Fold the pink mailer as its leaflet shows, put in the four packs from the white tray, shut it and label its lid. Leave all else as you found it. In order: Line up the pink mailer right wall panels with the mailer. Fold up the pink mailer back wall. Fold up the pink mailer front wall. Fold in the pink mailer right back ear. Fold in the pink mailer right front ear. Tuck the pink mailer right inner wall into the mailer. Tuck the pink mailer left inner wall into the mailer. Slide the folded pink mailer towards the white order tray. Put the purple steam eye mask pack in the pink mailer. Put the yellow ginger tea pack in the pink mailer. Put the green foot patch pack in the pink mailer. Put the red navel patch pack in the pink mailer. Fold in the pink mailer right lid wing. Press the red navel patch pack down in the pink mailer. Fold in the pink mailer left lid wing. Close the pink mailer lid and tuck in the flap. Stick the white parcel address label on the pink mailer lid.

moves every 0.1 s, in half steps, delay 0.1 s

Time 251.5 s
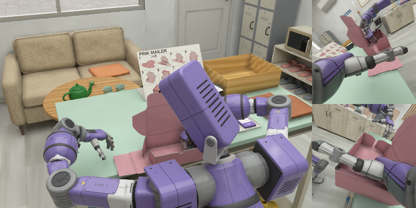C529 R539718523510598485402507480013t622501531i520532595m503528595r490533596e625656515 L443704507519597512421523443050t620488555i521420626m500427623r486419628e429671420

hold
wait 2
L502500499
hold
L501500502
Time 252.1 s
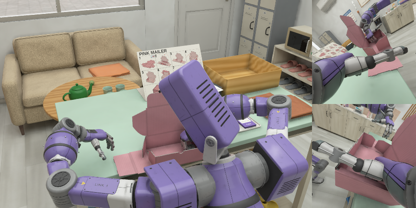C529 R539718523510598485402507480013t622501531i520532595m503528595r490533596e625656515 L443703507519597512421522443050t620488555i521420626m500427623r486419628e429671420

hold
hold
Lt503503486i500489500m504489502r502494498
Lt502510480i499492500m503486502r502490499
Lt501511480i500486499m504486502r501485499
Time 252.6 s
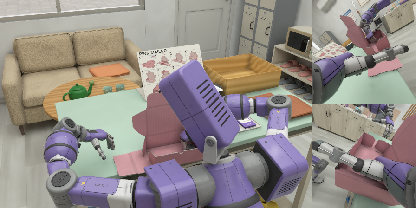C529 R539718523510598485402507480013t622501531i520532595m503528595r490533596e625656515 L443703507519597512421522443057t622489547i521414626m501421625r487416627e429671420

Li502486498m502486501r499485498
Li502486498m502486500r499485497
Li502486496m501486499r499485496
Li501486495m500485498r499486495
